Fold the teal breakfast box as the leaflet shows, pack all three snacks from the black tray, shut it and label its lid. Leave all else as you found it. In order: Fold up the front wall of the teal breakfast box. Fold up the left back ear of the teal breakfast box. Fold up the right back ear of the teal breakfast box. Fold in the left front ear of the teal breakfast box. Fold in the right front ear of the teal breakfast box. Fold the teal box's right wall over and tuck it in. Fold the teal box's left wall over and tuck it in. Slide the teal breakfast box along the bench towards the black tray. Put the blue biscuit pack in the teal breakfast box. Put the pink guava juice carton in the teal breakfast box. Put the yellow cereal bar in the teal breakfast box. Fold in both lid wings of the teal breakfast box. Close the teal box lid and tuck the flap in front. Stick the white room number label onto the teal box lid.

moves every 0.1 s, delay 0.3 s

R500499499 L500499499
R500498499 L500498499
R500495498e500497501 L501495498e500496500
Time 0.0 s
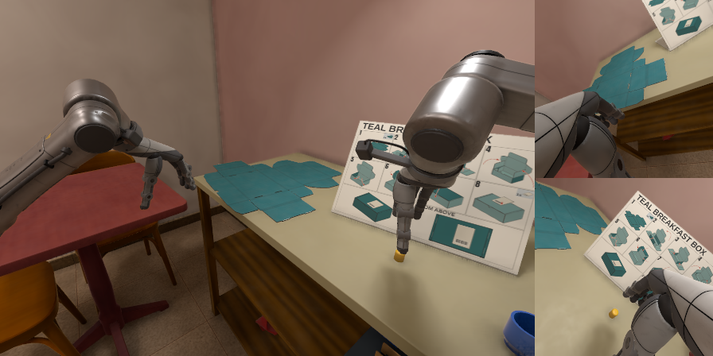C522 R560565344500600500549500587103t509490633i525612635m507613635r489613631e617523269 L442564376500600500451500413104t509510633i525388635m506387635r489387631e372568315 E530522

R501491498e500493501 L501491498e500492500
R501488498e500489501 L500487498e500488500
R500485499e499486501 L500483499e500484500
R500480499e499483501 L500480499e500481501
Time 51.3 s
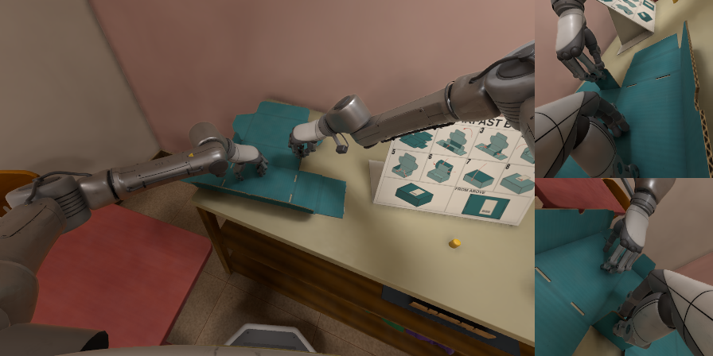C552 R527650389505597524402500521000t517543634i524556635m505555634r488554631e594547324 L485662376500600507408503461051t513483633i525416635m507416635r489416631e394602309 E504552

R497500492t503539478 Lt501486499i500506500m500504500
R498500497502500500500t503539478 Lt502478497i499510499m500505499
Rt503539478 Lt501480498
Rt503539478 Lt501483498i499506499
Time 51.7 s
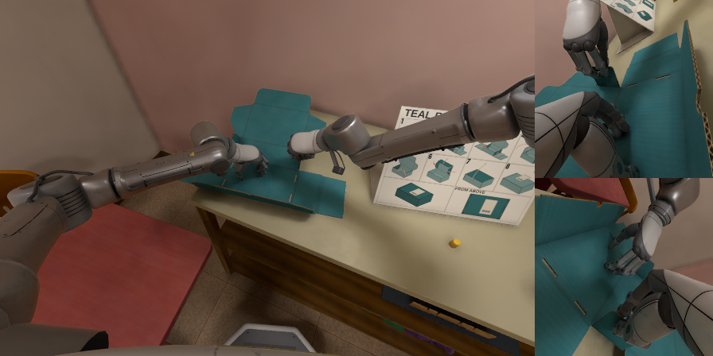C552 R526649385510588546402500521000t517543634i524556635m505555634r488554631e603552319 L485662376499600506408502461051t513484633i525417635m507417635r489416631e395602310 E504552

R499501497503501499500t503539478 Lt500491500i500497501m500498501
R498504491512502497500t503539478m501493496 L501512500501499497500t500502501i501490501m500495501
R497506486518503496500t503539479e509526492 L501511500501498497500i501490501
R496509484517501497500t503539479e507528492 L501511499501497497500t500502501i501490501
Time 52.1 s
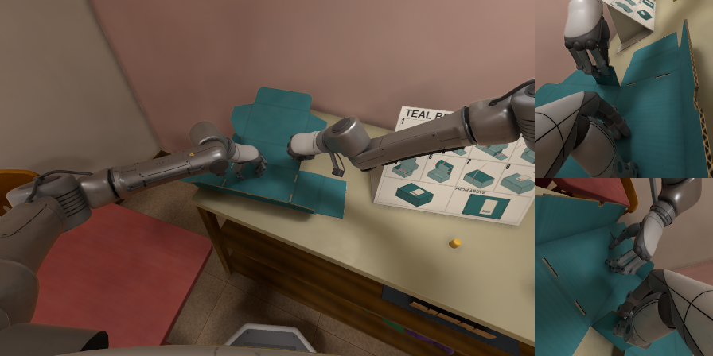C552 R527649385511588547402500521000t517543634i524556635m505555634r488554631e605553319 L485662376499600506408501461041t514480633i524426634m507421634r489416631e395601310 E504552

R495511485511498498500t503539479m499493497 L500512498501497498500i501494501
R495513485505497499500t503539479 L499512498501498498500t500499501
R495515485500497500500t503539478 L499512497500497497500t500498501
R496518486497497501500t505540478i495478488m500492496r501494498 L499512497500497498500
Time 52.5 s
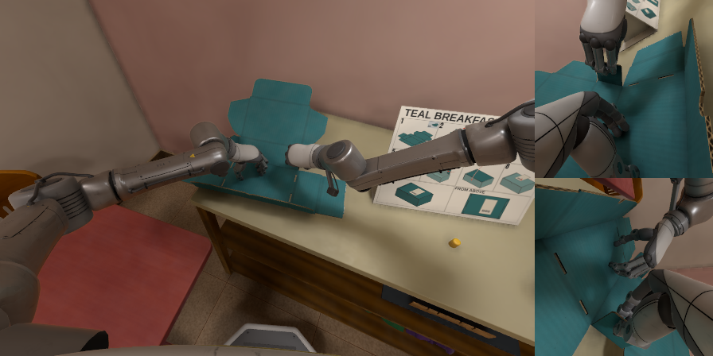C552 R525649381516573566403500523000t517542634i524555635m507555633r488555631e607561316 L485662377499600507410502457052t513484634i525415635m507416635r489416631e395603309 E504552

R498520489496498501500t505539478 L499512497500497498500t500497501i500501500
R499522490496499501500t505539478 Li499503499
R500524493496499501500t505539478r500494497 L500504497t500500501i499501499m500498500r500498500
R501527498t505539478 L500482497e492491501
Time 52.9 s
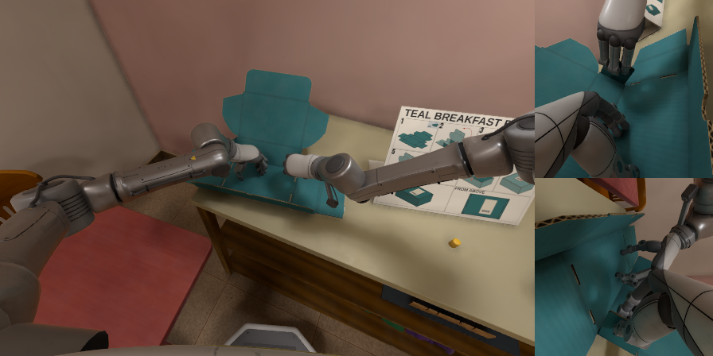C552 R524653376513572569402500519000t517543634i525556635m506555633r489554631e609566315 L485662377499600507411502454053t513483634i526413636m507416635r489416631e396604309 E504552

R502525501t505538479i494477488 L498460499t500499500i500500501m499500500r500501500
R502517499t505539478 L491446504t501494499i500504500m500503500
Rt505539478 L483450502501496498500t500498499i500501500m500501500r500501500
Rt505539478 L472462490503488496500i500501500r500501500
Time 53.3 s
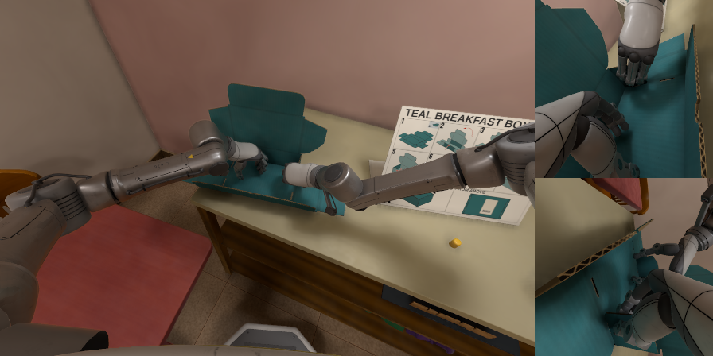C552 R523659373512573567402500518000t517543634i526556635m506555633r489554631e609572312 L485657376500600507412503453052t513483635i525414635m507414635r489414631e394603308 E504552

Rt505539478 L464477476506479494500i500501500m500501500
Rt505539478 L461493464508473492500i500501500
Rt505539478 L461503458508470491500
Rt505539478 L462507457508468491500
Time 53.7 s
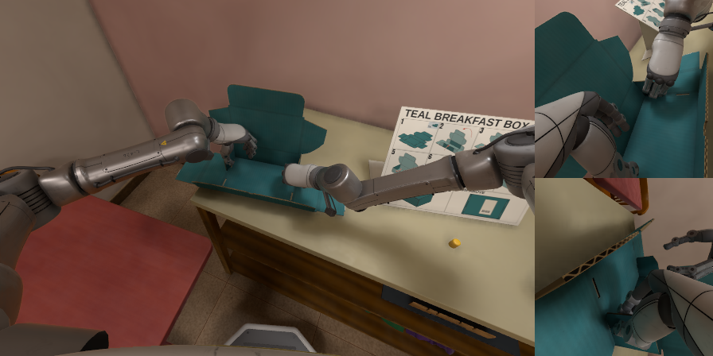C552 R523660373512573567402500518000t517543634i524556635m506555633r489554631e609573312 L476638374503599511418509443048t514480634i525416635m507416635r489416631e384595306 E504552

Rt505539478 L464508458509468491500
Rt505539478 L465509458509468491500
Rt505539478 L470507465508473493500
Rt505539478 L483504481504485497500
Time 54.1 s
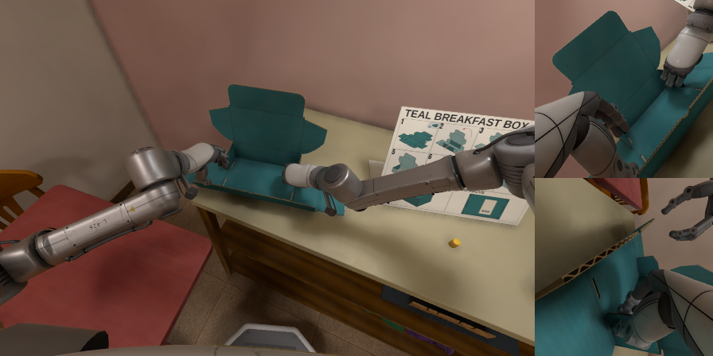C552 R523660374512573567402500518000t517543634i524556635m506555633r489554631e609573313 L459638357509596526453527416047t513481634i525417635m507418635r489417631e374611277 E504552

Rt505539478 L496502495501495500500
Rt505539478 L501502501
Rt505539478
Rt505539478
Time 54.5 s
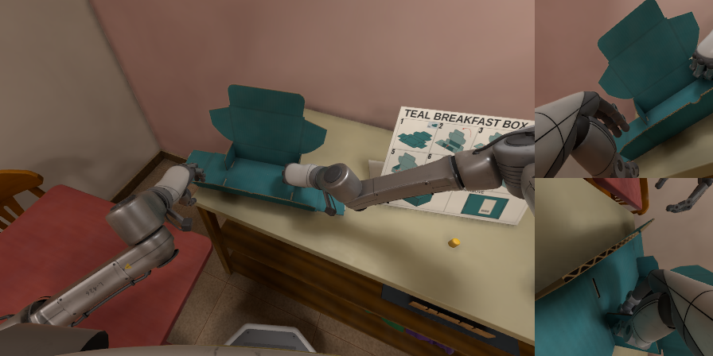C552 R523660374512573567402500518000t517543634i524556635m506555633r489554631e609574313 L449640346508593537483538409047t513481634i525417635m507418635r489417631e378626248 E504552

Rt505539478
Rt505539478 L500501501
Rt505539478 L501501502
Rt505539478
Rt505539478
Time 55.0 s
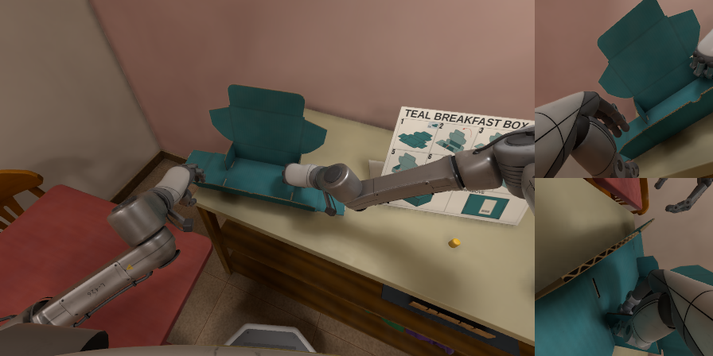C552 R523660374512573567402500518000t517543634i524556635m506555633r489554631e609573313 L449640346507593537483538409047t513481634i525417635m507418635r489417631e379626247 E504552

Rt505539478
Rt505539478 L499501500
Rt505539478 L488508499501501500500
Rt505539478 L475519498502503500500
Rt505539478 L472527496503504499500
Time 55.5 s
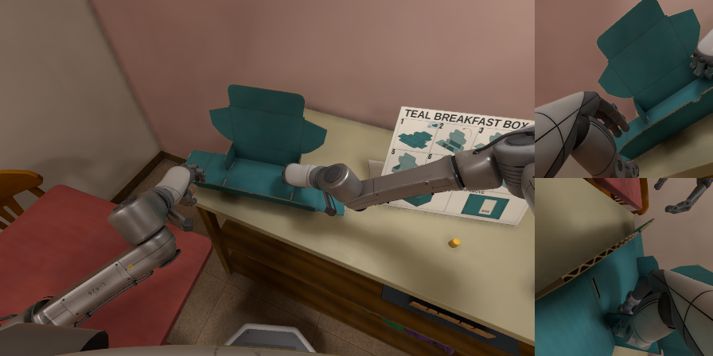C552 R523660374512573567402500518000t517543634i524556635m506555633r489554631e609573313 L449641347507593537483538409047t513481634i525417635m507418635r489417631e379626248 E504552

Rt505539478 L476532495504504499500
Rt505539478 L488533506503503500500
Rt505539478 L499532522501502500500
Rt505539478 L505519531
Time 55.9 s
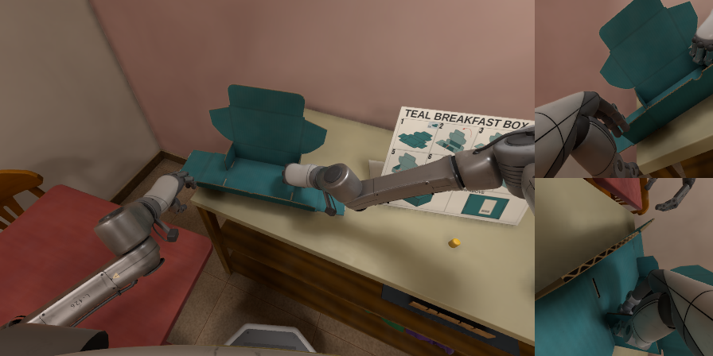C552 R523660374512573567402500518000t517543634i524556635m506555633r489554631e609573313 L440649345509591540479541411047t513481634i525417635m507418635r489417631e374622238 E504552

Rt505539478 L508502531
Rt505539478 L512491529
Rt505539478 L517486527498500501500m500499500
Rt505539478 L521484521495500501500e501495541
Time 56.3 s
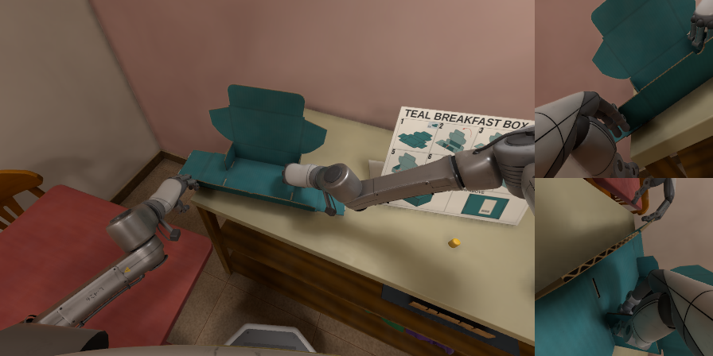C552 R523660374512573567402500518000t517543634i524556635m506555633r489554631e609573313 L439660354511591541477542412047t513481634i525417635m507418635r489417631e378625238 E504552

Rt505539478 L523484513493500502500e500492540
Rt505539478 L523483501490500503500
Rt505539478 L522483491488500503500i501498500
Rt505539478 L523486488488500503500
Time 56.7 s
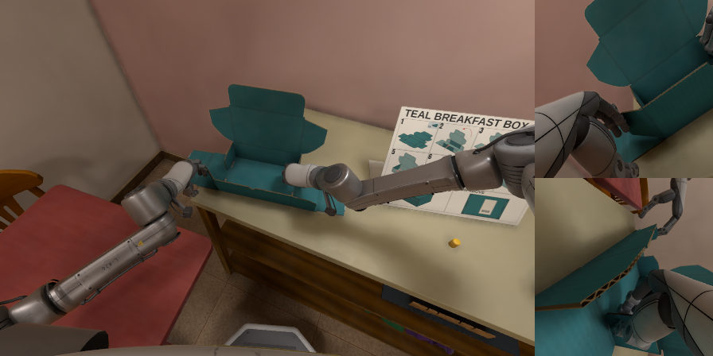C552 R523660374512573567402500518000t517543634i524556635m506555633r489554631e609573313 L446654364510593536477538410046t513481634i524419635m507417635r489417631e379625254 E504552

Rt505539478 L526491488489500503500t500499500i501500500m500501500r500501500
Rt505539478 L527496491493500502500m500500501r500503500
Rt505539478 L524500494t501489499i500506500m500503500r500506500
Rt505539478 L519502496t502479496i499512499m500506499
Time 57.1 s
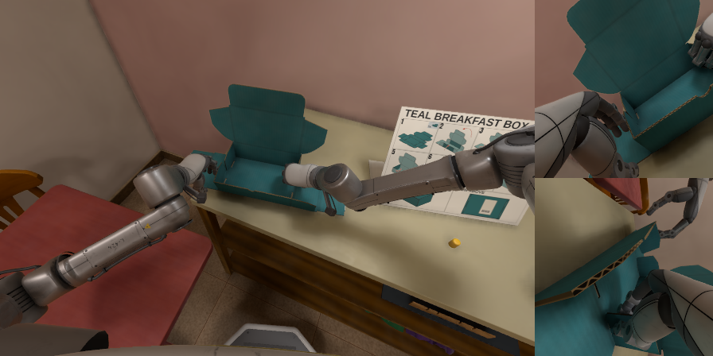C552 R523660374512573567402500518000t517543634i524556635m506555633r489554631e609573313 L455648360505598521476522405047t513481634i525417635m507417635r489417631e380622268 E504552

Rt505539478 L514503497t502473493i499515497m500508498
Rt505539478 L510502498t501477493i499513497m500507498
Rt505539478 L507501500t499488496m500503499
Rt505539478 L505501500t498498500i500507499m500505500
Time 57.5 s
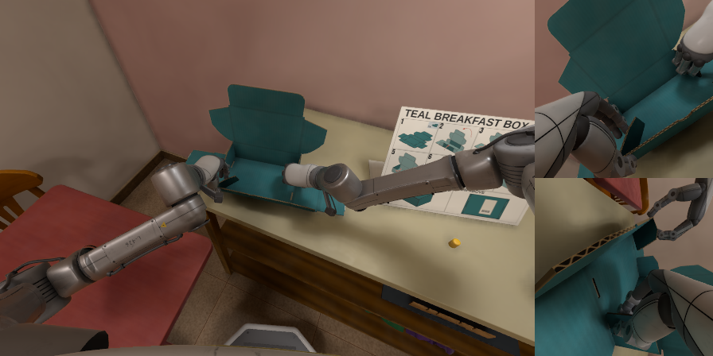C552 R523660374512573567402500518000t517543634i524556635m506555633r489554631e609573313 L463648357504598517476518405034t515471633i525423635m507420635r489422631e387625273 E504552

Rt505539478 L505501500t496504502r500504500
Rt505539478 Lt497498500i500506499m500505500r500508500
Rt505539478 L503501500t498491497i499505498m500504499
Rt505539478 Lt497494498i500501500m500501500
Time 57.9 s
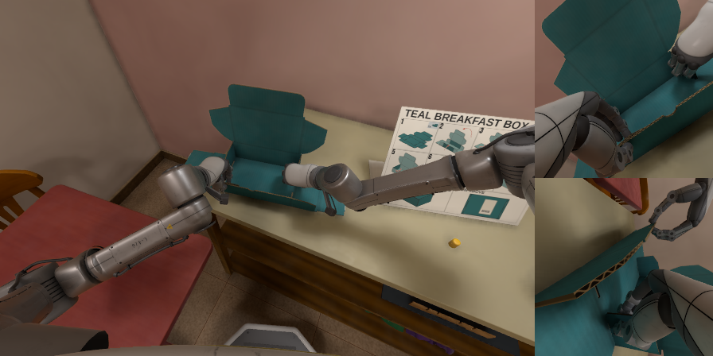C552 R523660374512573567402500518000t517543634i524556635m506555633r489554631e609573313 L467649357504598517476518405009t518456630i524434633m506428634r489423631e390626274 E504552

Rt505539478 L502500500t497495498
Rt505539478 L505499510504501499500t497493497i500504499m499500500e501500503
Rt505539478 L508498521510501498500t497493497m500501499e505503502
Rt505539478 L507497518515500496500t499497499i500502499m500501500e506509488
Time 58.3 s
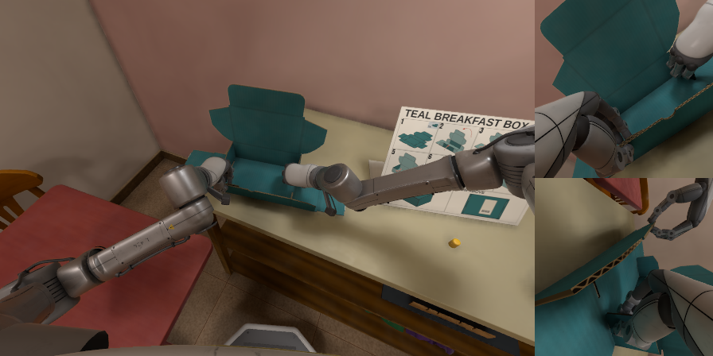C552 R523660374512573567402500518000t517543634i524556635m506555633r489554631e609573313 L467649356504598517476518405008t518457631i524435633m506432633r489430631e390627274 E504552

Rt505539478 L504496507519500495500t500501501i500499500m501500500e505514471
Rt505539478 L501493499520500495500t500501501m500499501r500499500e505516464
Rt505539478 L500491498519500495500t500501500i500498500m500498500r500498500e506515465
Rt505539478 L500485499513500497500t500501499i500498500m500497500
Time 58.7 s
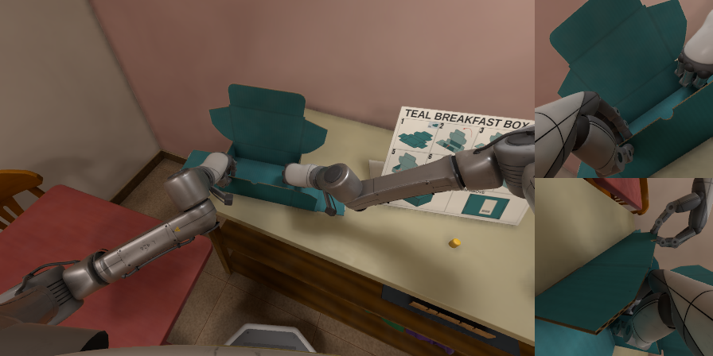C552 R523660373512573567402500518000t517543634i524556635m506555633r489554631e609573313 L470647363508594533477534409008t518457630i524435633m506432633r489431631e392628273 E504552

Rt505539478 L500478499t498508503i501495502m500498502r499500500
Rt505539478 L498482504506509509500t498507503i501494502m500497502r500502500
Rt505539478 L496491511510520522500t499499501i500499501m500500501r500501500
Rt505539479 L494497514513526528500t499503501i500501501m500501500
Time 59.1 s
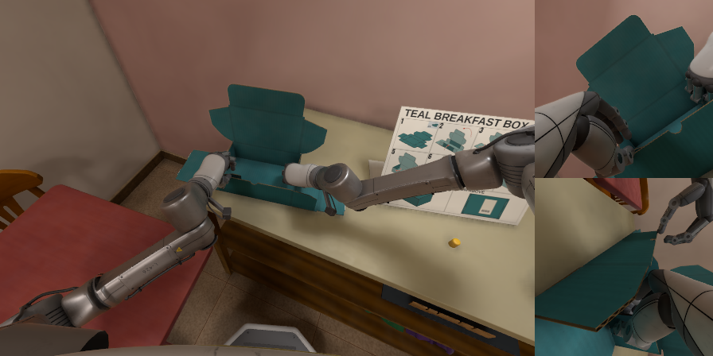C552 R523660374512573567402500518000t517543634i524556635m506555633r489554631e609573313 L470641363513584553479554419012t517460631i524433633m506430633r489429631e394634261 E504552

Rt505539478 L492500515513528529500m500502500e458450532
Rt505539478 L492503515513528529500t499505501e464448532
Rt505539478 L493505515513528529500e472448532
Rt505539478 L493507514513528529500e479450532
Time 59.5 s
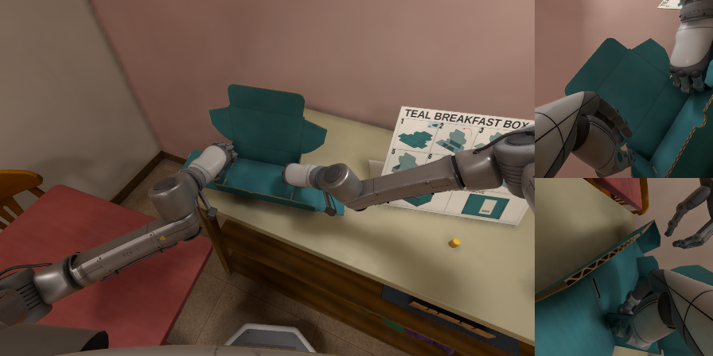C552 R523660374512573567402500518000t517543634i524556635m506555633r489554631e609573313 L468637368504578563440552439019t516465634i525430635m506429635r489430631e382622270 E504552

Rt505539478 L492508515513528530500e484450532
Rt505539478 L492508515513528530500e490450533
Rt505539478 L492508516513527528500e496451533
Rt505539478 L496520517508518519500e505478523
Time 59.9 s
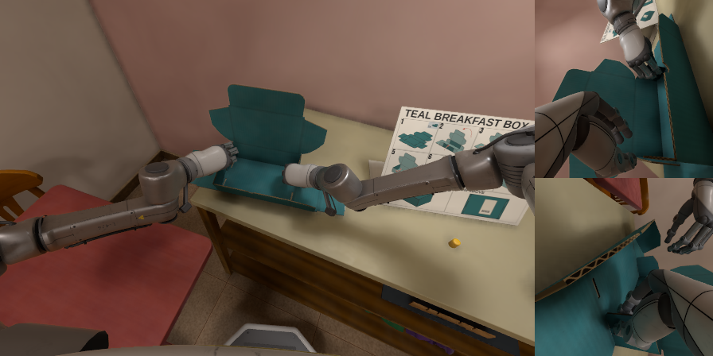C552 R523660374512573567402500518000t517543634i524556635m506555633r489554631e609573313 L465638374501564577405526480022t515468634i525430636m506430635r489430631e369601283 E504552

Rt505539478 L501534518503507508500t500499500i500501500m500501500r500501500
Rt505539478 L505536519500502502500
Rt505539478 L505529520t500498500i500502500
Rt505539478 L506520521t501497500i500503500m500503500r500503500
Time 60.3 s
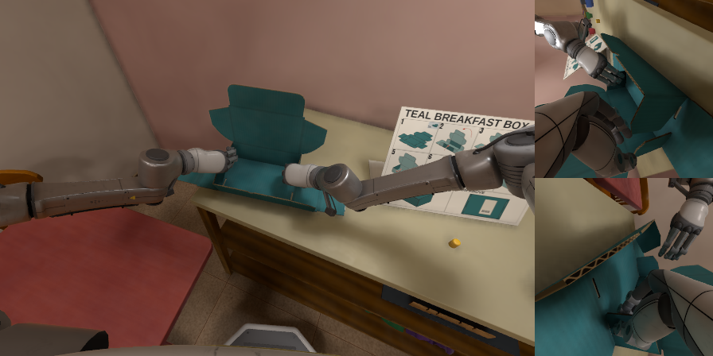C552 R523660374512573567402500518000t517543634i524556635m506555633r489554631e609573313 L463645381507552585401493513022t515469634i525431636m506430635r489430631e368586295 E504552

Rt505539478 L506513521t501493498i500505498m500502499r500506500
Rt505539478 L505508519t500499500i500502500m500501500r500501500
Rt505539478 L504507515t500498500i500504500m500503500r500502500
Rt505539478 L503506509t500499501m500504501r500504500
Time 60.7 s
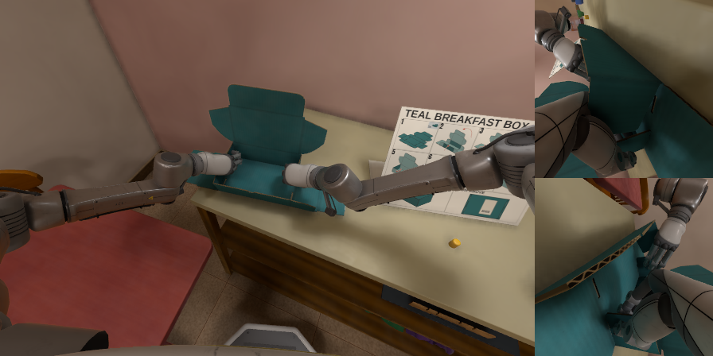C552 R523660373512573567402500518000t517543634i524556635m506555633r489554631e609573313 L465656389508552585401493514018t516467634i525432636m506432635r489431631e376597297 E504552

Rt505539478 L502504504t501497500i500505500m500505500
Rt505539478 L500504502t501496500i500506500m500505500r500505500
Rt505539478 L499505502t500501500i500506500m500505500r499500500
Rt505539479 L499508502t500497499i499503498m500501499r499500500
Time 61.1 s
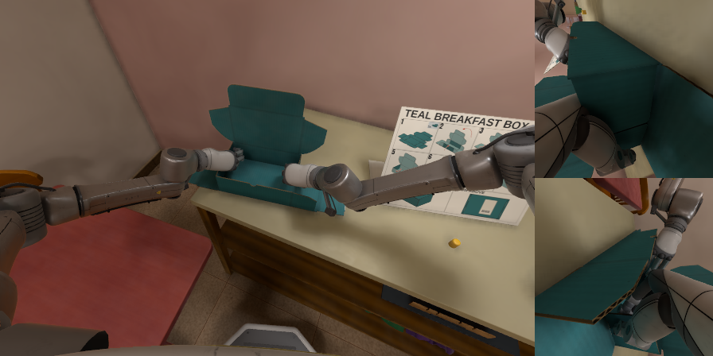C552 R523660374512573567402500518000t517543634i524556635m506555633r489554631e609573313 L466658395508553584401493514010t516463634i525437636m506436635r489437631e381599301 E504552

Rt505539479 L498511502t501484494i498510495m500504497r500502499
Rt505539479 L498510502t503471487i497516492m500507496
Rt505539479 Lt503469485i497519492m499509496r500502500
Rt505539479 Lt503471485
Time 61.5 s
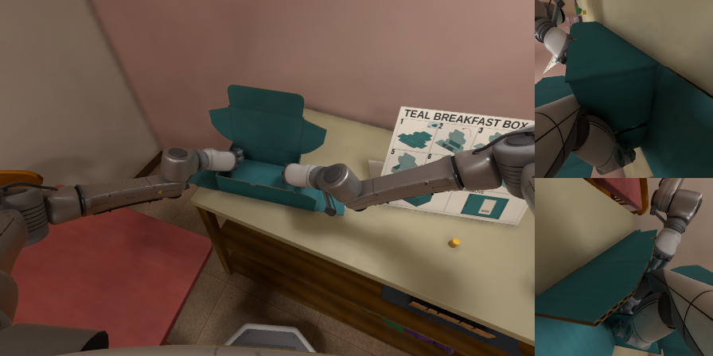C552 R523660374512573567402500518000t517543634i524556635m506555633r489554631e609573313 L467659395508553584401493514005t517462634i525441636m506439636r488440630e381599302 E504552

Rt505539478 Lt503471485
R502514499t504534483i496480490m499493496r500496498 Lt503471485i491516492
R502506496t501515495i498491497m500497499r500498499 Lt503471485r500502500
R502496492t500499500i500501500m501500500r500501500e501488503 Lt503471485
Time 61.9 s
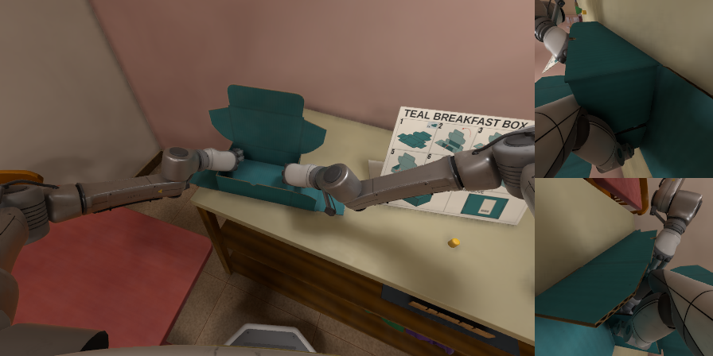C552 R523660374512573567402500518000t517543634i524556635m506555633r489554631e609574313 L467660396508555583401493514000t518456633i530443635m506441634r489441630e382598303 E504552

R501492491498500500500m501500500e502486503 Lt503471485i498519491
R499490495m500500499 Lt503471485
R498488496t500501499i500501500m499501499r500500499 Lt503471485
R499486496500501500500t500500499i500503500m499502499r500501499 Lt503471485
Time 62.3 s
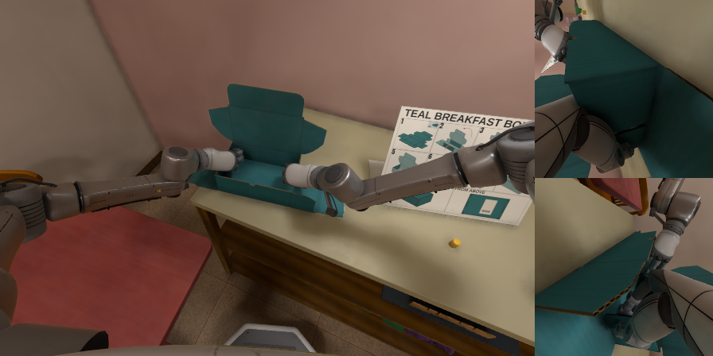C552 R523658371512574566402500518000t517541634i524557636m507557634r488556632e609571313 L466659395508555583401492515000t518456632i521442635m505441634r488441630e381597302 E504552

R502481494500510506500t499496499i500507500m500507500r500505499 Lt503471485
R505476491499522514500t499491500i500511500m500511501r501509499 L499508500t503471485r500503499
R506474489499528518500t498487500i500512500m500513502r501516500e514515486 Lt503471485
R505475488500529519500t498487500i500512500m500513501r501514500e510517488 Lt503471485
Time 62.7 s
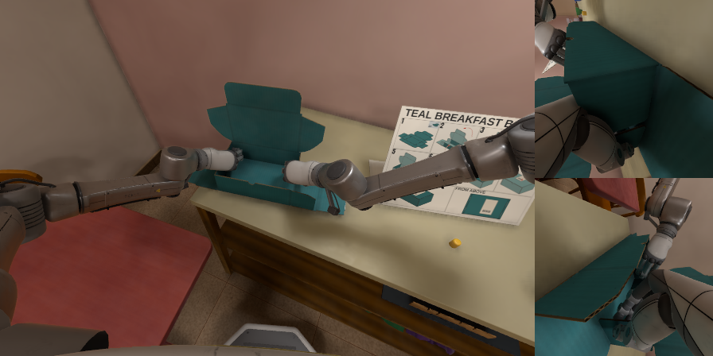C552 R523653370513574566402499520003t517539634i524559635m506559633r488558631e610566313 L466659395509555583401493515000t518456632i523442635m505441634r488441630e381597302 E504552

R504480482500529519500t498490500i500512500m500512501r500513500e506524488 Lt503471485
R503486474500530519500t499491500i501511500m500511500r499511500e502533487 Lt503471485
R502493469500530519500r499507500e496542486 Lt503471485
R501500466500530519500m500503500e490548485 Lt503471485
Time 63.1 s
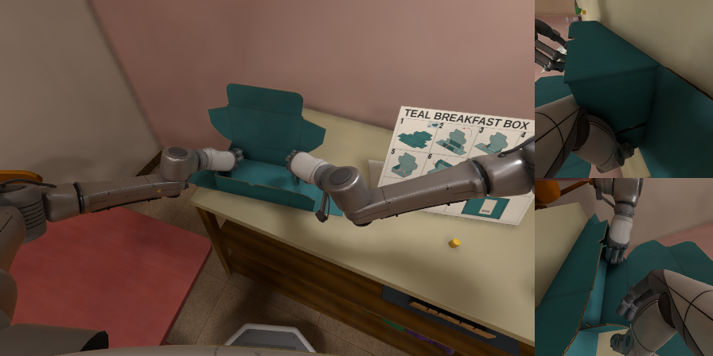C552 R525643365517579559418478553028t515527634i524571635m506572635r489573631e615570308 L466659395508555583401492514000t518456632i523442635m505441634r488441630e380597302 E504552

R500504465500530518500t500499500e485552484 Lt503471485
R499504465499530518500e480553482 Lt503471485
R498504466499530518500e476553480 Lt503471485
R498505467500529518500 Lt503471485
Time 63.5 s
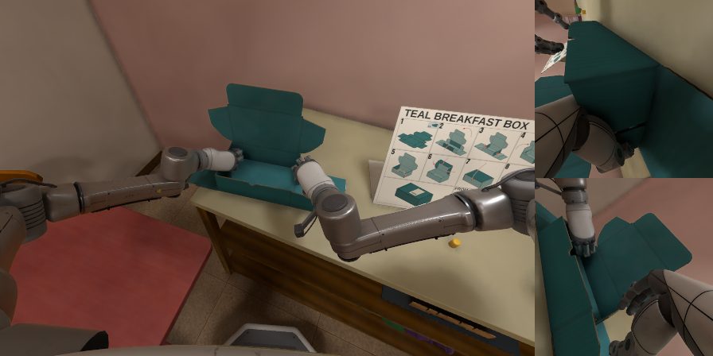C552 R527640350517585549463459583047t513519634i525582635m506583635r488583631e615587302 L466660395508555583401492514000t518456632i523442635m505441634r488441630e381597302 E504552

R499507468500523514500e477550469 Lt503471485
R501510470500515508500e484545461 Lt503471485
R503518479500507503500e493536458 Lt503471485
R505526490e501527460 Lt503471485
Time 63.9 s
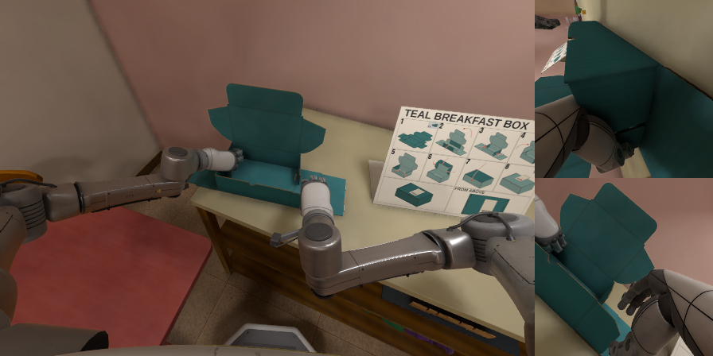C552 R527642335511590542512457589047t513519634i525582635m506583635r488583631e606609293 L466660395508555583401492514000t518456632i523442635m505441634r488441630e381597302 E504552

R506530501e504515472 Lt503471485
R506529509e505505486 Lt503471485
R506522517e506497498 Lt503471485
R507512525e506492507 Lt503471485
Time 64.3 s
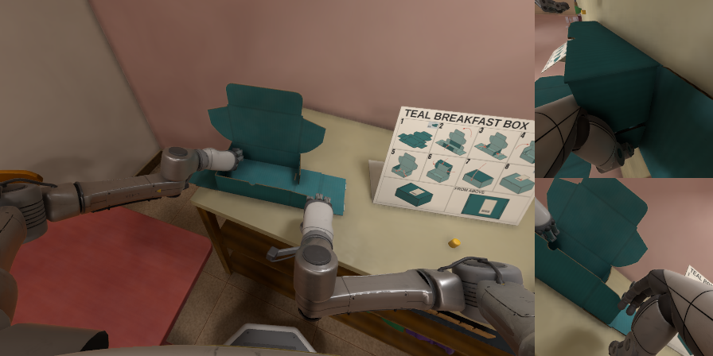C552 R528650328511591541523458588047t513519634i525582635m506582635r488583631e603624276 L466659395508555583401492514000t518456632i523442635m505441634r488441630e381597302 E504552

R504504531499500501500e502491513 Lt503471485
R499500533498500501500e497492517 Lt503471485
R492496530496500501500e491493520 Lt503471485
R485491525493500502500i500502500 Lt503471485
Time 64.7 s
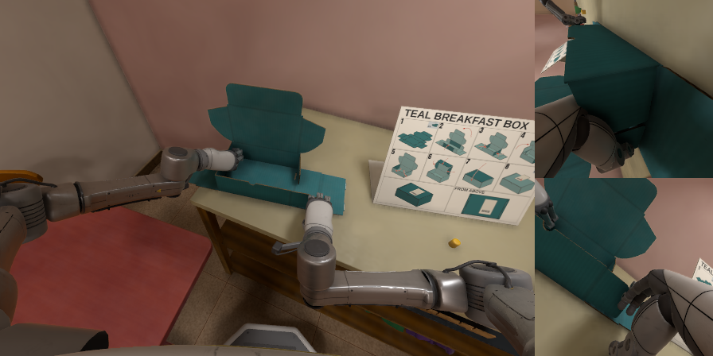C552 R531658337511591541523458588047t513519634i525582635m506582635r488583631e605624274 L466659395508555583401492514000t518456632i523442635m505441634r488441630e381597302 E504552

R481486516490500503500 Lt503471485
R479482507488500503500 Lt503471485
R476484505489500503500 Lt503471485
R472488505490500503500t500501500r500499500e474498520 Lt503471485
